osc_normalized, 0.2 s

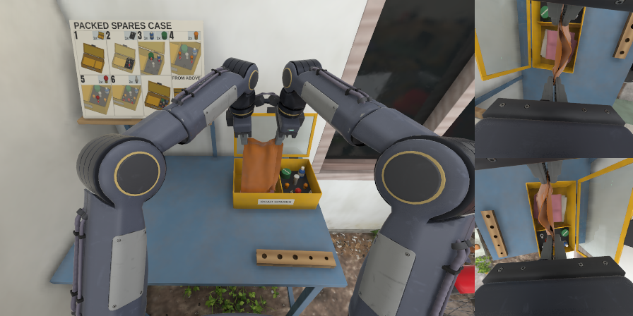R 573 -130 317, 23 7 -97, 97 -1 23, 3. L 575 -22 317, 23 -8 -97, -97 1 -23, 3. Base. Head 0 41. Camera 58 0 697, 75 0 -66, 0 -100 0

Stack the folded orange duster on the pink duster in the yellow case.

[0.002, 0.002, -0.026, 0.000, 0.007, 0.000, 0.90, -0.004, -0.002, -0.028, 0.001, 0.007, 0.000, 0.91, 0.000, 0.000, 0.000, 0.000, 0.000]
